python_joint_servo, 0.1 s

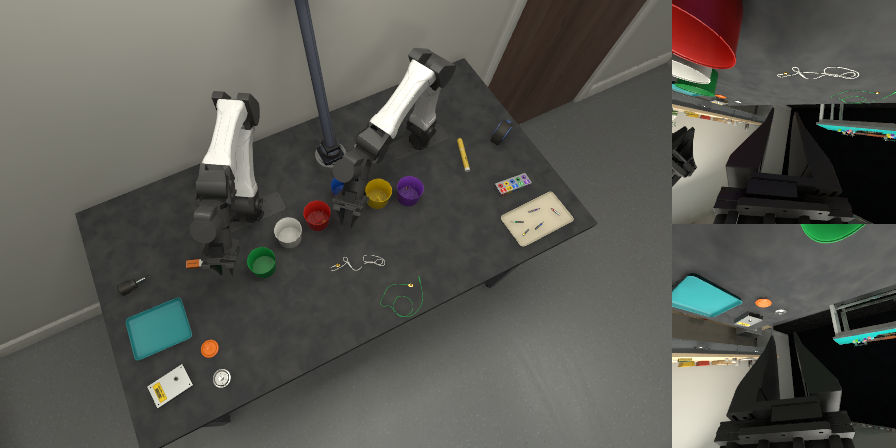R joints -31 -37 127 47 87 -8, 269 -423 965, 61 -30 -73, 40 92 -5, 25. L joints 66 4 113 19 107 17, 263 -75 910, 53 -50 -68, 68 73 -1, 26. Camera 704 -323 2033, -37 18 -91, 44 90 0
right.servo_j([-0.549, -0.637, 2.221, 0.813, 1.514, -0.137])
right.gripper.move(0.025)
left.servo_j([1.160, 0.075, 1.964, 0.325, 1.860, 0.293])
left.gripper.move(0.026)

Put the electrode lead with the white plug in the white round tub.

left.servo_j([1.117, 0.214, 1.838, 0.331, 1.920, 0.362])
left.gripper.move(0.025)
